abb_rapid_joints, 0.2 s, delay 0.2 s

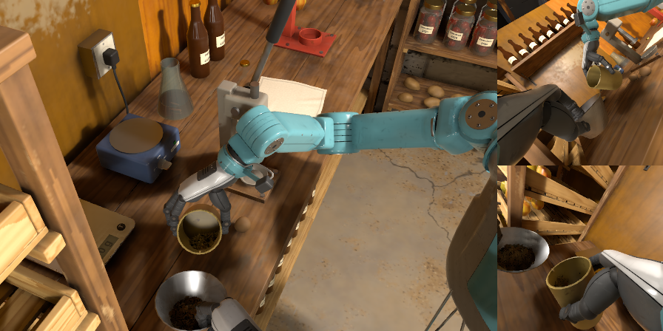R joints 52 46 -19 104 41 -88 46, 588 -336 112, 12 20 -97, 95 -32 5, 71, tips 16 4 124, 21 90 125, 4 90 125. L joints 96 5 -105 62 1 9 85, 627 -154 100, 31 -53 -79, -25 76 -60, 0, tips 15 -38 123, 20 -51 125, 6 -52 125. Torso joints 267. Camera 703 201 826, -26 -65 -71, -93 36 1
T_ROB_R: MoveAbsJ [51.6,45.6,-19.2,104.4,41.3,-88.4,45.9], vmax, fine, tool0;
T_ROB_R: g_MoveTo 71.4;
T_ROB_R: Set_thumb [15.6,3.8,124.4];
T_ROB_R: Set_index [21.3,89.8,125.4];
T_ROB_R: Set_middle [4.1,90.5,125.3];
T_ROB_L: MoveAbsJ [96.4,5.4,-105.4,61.8,1.4,9.2,84.9], vmax, fine, tool0;
T_ROB_L: g_MoveTo 0.0;
T_ROB_L: Set_thumb [15.0,-38.4,123.4];
T_ROB_L: Set_index [20.2,-50.6,125.5];
T_ROB_L: Set_middle [5.6,-52.2,125.2];
Set_torso [267.0];

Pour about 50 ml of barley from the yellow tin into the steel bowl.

T_ROB_R: MoveAbsJ [47.8,42.8,-13.4,105.1,48.9,-90.9,54.9], vmax, fine, tool0;
T_ROB_R: g_MoveTo 56.7;
T_ROB_R: Set_thumb [17.1,41.0,119.4];
T_ROB_R: Set_index [20.4,66.2,123.5];
T_ROB_R: Set_middle [4.5,77.0,123.5];
T_ROB_L: MoveAbsJ [98.2,8.8,-102.6,68.8,-2.7,2.4,79.0], vmax, fine, tool0;
T_ROB_L: Set_thumb [19.3,-67.0,109.0];
T_ROB_L: Set_index [19.2,-30.0,115.4];
T_ROB_L: Set_middle [4.6,-41.9,119.8];
